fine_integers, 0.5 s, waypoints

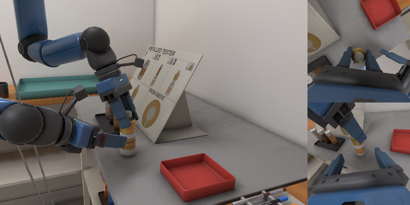R 410 -4 78, 42 81 -41, 88 -47 -1, 94. L 450 58 102, 41 -5 -91, -12 -99 0, 42. Base. Camera 643 -581 351, -18 94 -29, 98 20 2
41027,-356,7825,-19331,-11570,-12390,9400,44995,5786,10225,30428,-1906,6568,4169,0,0,0

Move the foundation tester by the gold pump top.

41041,-359,7818,-19331,-11567,-12389,9400,44984,5766,9724,30423,-1885,6612,6969,-4,10,-7
